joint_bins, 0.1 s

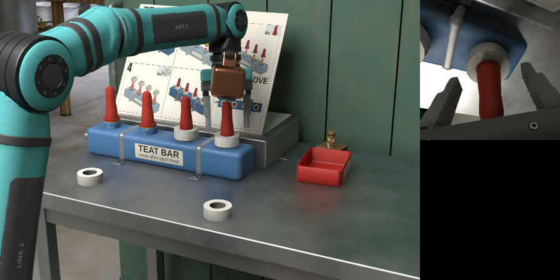R joints 3 10 84 -9 96 139, 721 -69 121, -19 -15 -97, 62 -78 0, 74. Camera -518 -839 583, 79 52 -32, 55 -84 -1

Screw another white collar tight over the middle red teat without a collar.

128 124 124 124 129 95 172
